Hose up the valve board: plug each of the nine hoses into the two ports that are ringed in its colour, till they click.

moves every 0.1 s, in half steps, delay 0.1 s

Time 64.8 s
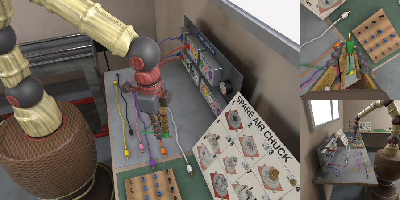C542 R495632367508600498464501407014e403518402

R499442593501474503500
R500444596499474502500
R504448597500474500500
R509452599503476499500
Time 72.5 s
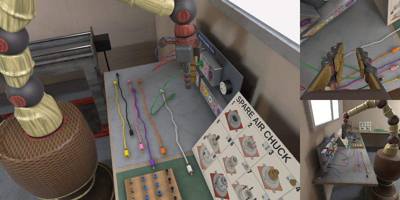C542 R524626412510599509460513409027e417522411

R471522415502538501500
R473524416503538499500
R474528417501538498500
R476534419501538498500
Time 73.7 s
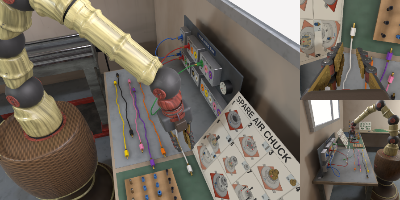C542 R515659364518598503406518473027e423531394

R507562492499514497500
R504538499499506497500
R501514503
hold
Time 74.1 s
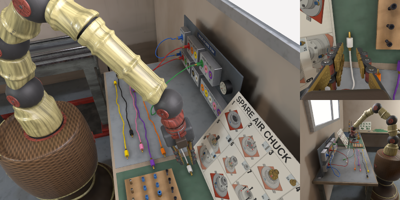C542 R516670362519598501403519482027e428535392

hold
hold
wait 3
R497496503
hold
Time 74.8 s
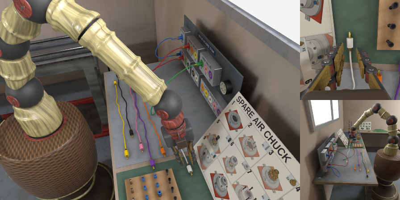C542 R516671363519598500404519482027e428535392

hold
hold
R499506504506500496495
R500518506508502490500
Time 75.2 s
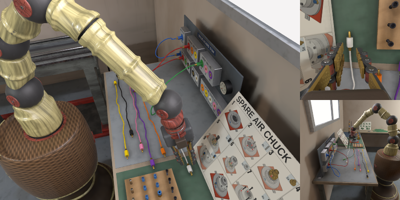C542 R516671363520598501404520482027e428535392

R501530503
R506532502
R508526503
R503514503501500498500
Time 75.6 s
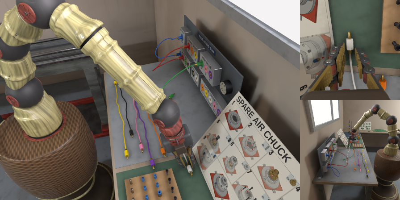C542 R518679364523597504404524484022e431539390

R497502501
R496498501
hold
R497498501500500500478
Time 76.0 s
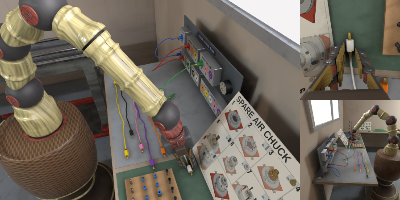C542 R518680364524597504404524484022e431539389

hold
hold
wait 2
R499496502500500500500
hold
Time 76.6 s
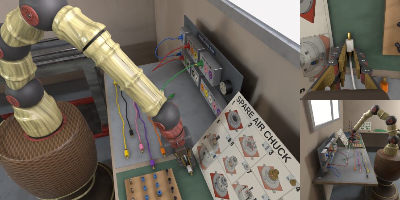C542 R518680364524597504404524484014e431539389

hold
hold
hold
hold
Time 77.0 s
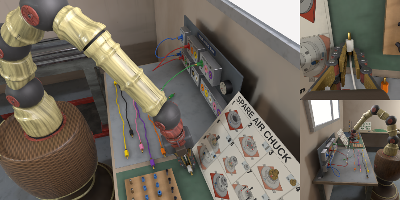C542 R518680364524597504404524484014e431539390

hold
R494484500
R490468499
R479446493
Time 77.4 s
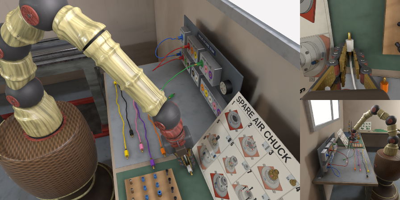C542 R517678364524597504404524484013e429537390

R468430482
R454430462
R440442442
R433460432499494502500
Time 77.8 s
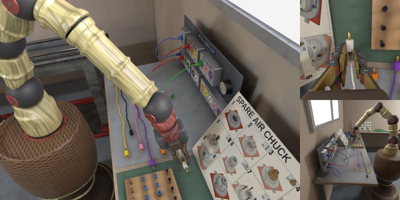C542 R511666359524597504405525484013e421531391

R430470428499486504500
R435478439498478506500
R442480454495470507500
R447480470495464507500
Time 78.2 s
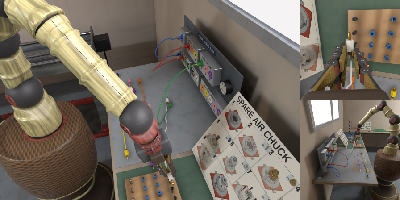C542 R496659344522597507407523472013e411527386

R450476484495462507500
R456474499496464505500
R461470514496464505500
R470466532496464505500
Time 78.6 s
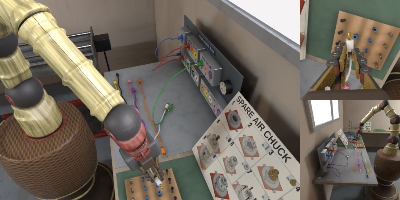C542 R487655341517598509416519449013e407525386

R476464549494464504500
R486464563494464504500
R492466576496462505500
R501468585497464503500
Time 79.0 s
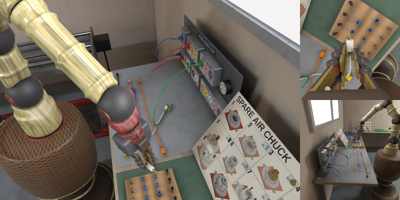C542 R482648350512599508432514428013e402521393

R508472592497464503500
R518476598496464501500
R526480600496464501500
R532484601497464501500
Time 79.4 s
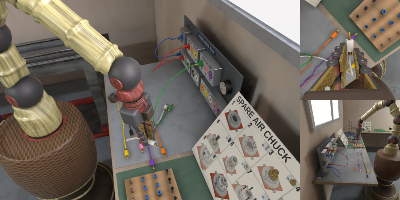C542 R484643370508599507455509411013e398518402

R539488599497464501500
R547494595498466499500
R552496593496466499500
R558500588496464499500
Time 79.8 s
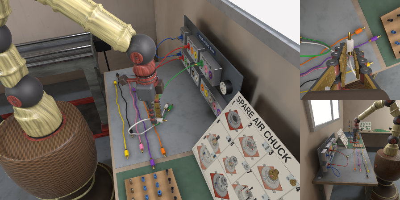C542 R492641391505600505480506402013e401518408

R562504583496464499500
R565510574497464497500
R569512569497466497500
R575518563497474497500
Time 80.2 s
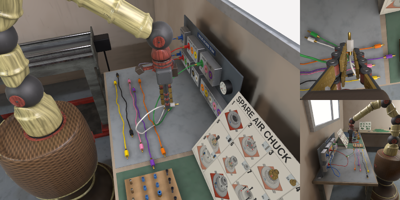C542 R507643411504600502510501401013e414523414

R581524559499484497500
R584534551
R583542542
R574550531501500496500
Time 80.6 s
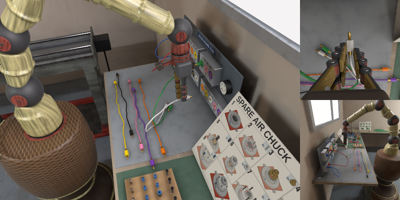C542 R525649423504600501521500402013e431532418

R560552521
R541542510
R525526502
R511510500
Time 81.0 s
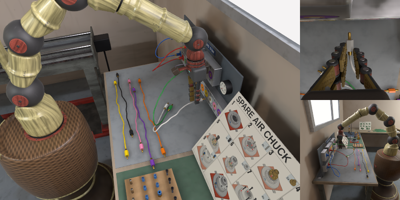C542 R536659428505600501521500402013e440539420

hold
hold
hold
hold
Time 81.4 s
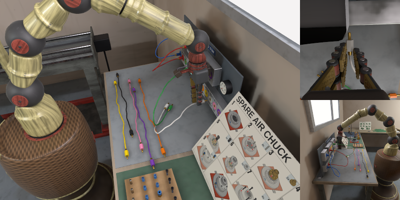C542 R538661428506600501521500402013e442540420

hold
hold
R496496499
hold
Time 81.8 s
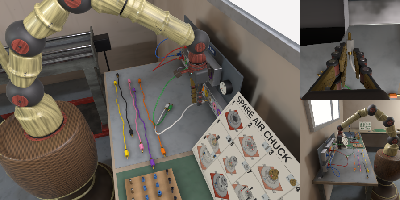C542 R538661428506600501521500402013e442541420

hold
hold
hold
R499500504501500492500
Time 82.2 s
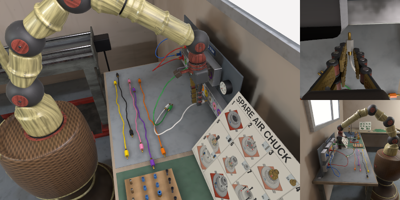C542 R538661427506600501521500402013e441540420

R501502504503498486500
R502498505
R508496503501500496500
R509498503
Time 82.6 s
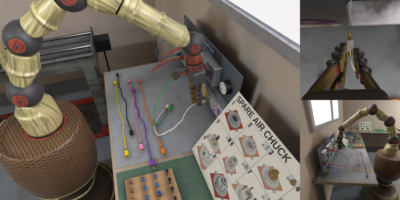C542 R538662428512599503522500402013e439539420

R509498503
R509494503
R510494501
R512494502501500498500
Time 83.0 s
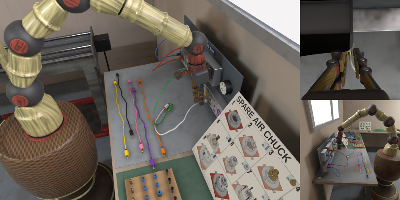C542 R541662429512599503521500402013e441540420

R512494502
R509496503
R506496502
hold
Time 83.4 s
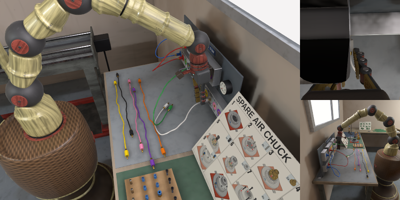C542 R542661429511599503521500402012e442541420

hold
R498496499500500500500
hold
hold
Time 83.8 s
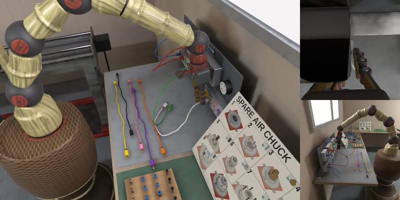C542 R542661429511599503521500402012e442541420

hold
hold
hold
hold
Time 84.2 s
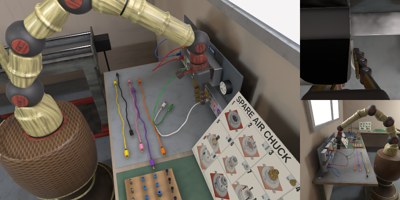C542 R542661429511599503521500402012e442541420

hold
hold
hold
hold
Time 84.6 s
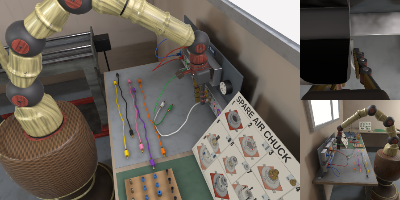C542 R542661429511599503521500402012e442541420

hold
hold
R498496499500500500510
hold
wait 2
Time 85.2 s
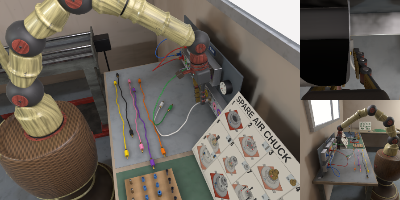C542 R542661429511599503521501402012e442541420

hold
hold
hold
hold
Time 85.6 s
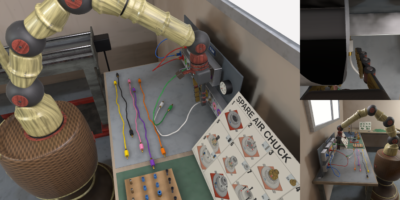C542 R542661429511599503521501402023e442541420

R497498501499500496500
R499498502501502485500
R501498504503502480500
R497498503505502479500
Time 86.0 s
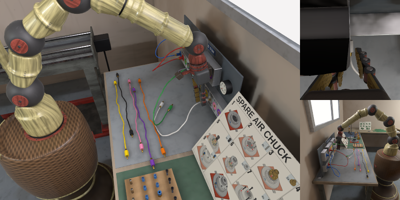C542 R542662429518598503520500402022e439539420

R496498501503502484500
hold
R497498501501500498500
R497498501501500498477
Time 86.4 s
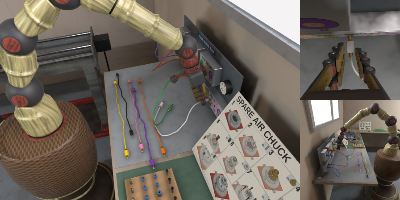C542 R542662429526596505519500402023e436537419

R498496499
R498494499500500500500
hold
hold
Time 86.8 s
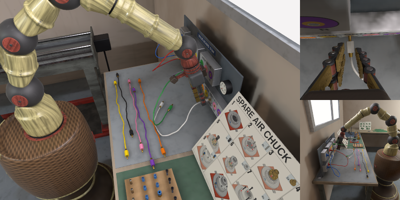C542 R542662429527596505519500402023e435537419

hold
hold
hold
hold
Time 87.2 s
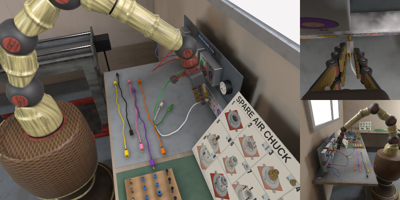C542 R542662429527596505519500402014e436537419

hold
hold
hold
hold
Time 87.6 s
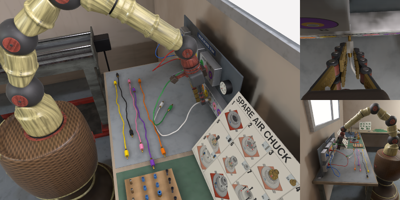C542 R542662429527596505519500402013e436537419

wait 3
R497496501
hold
hold
R501494503494498506500
R508492503490498511500
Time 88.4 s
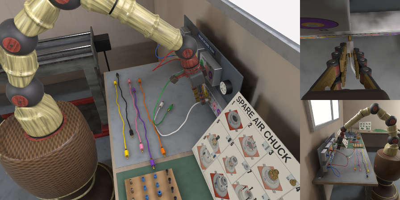C542 R542662429526596505519500402012e436538420

R509492505490498505500
R511492506492498497500
R517490506498500495500
R524486504502500494500
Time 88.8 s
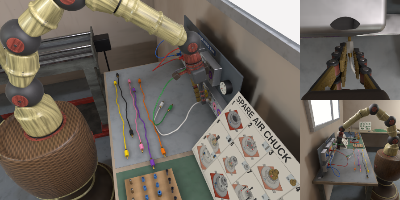C542 R543661429522598498520494402012e438539422

R524484504506498494500
R528484504512500491500
R530484504513500492500
R533484503512500491500
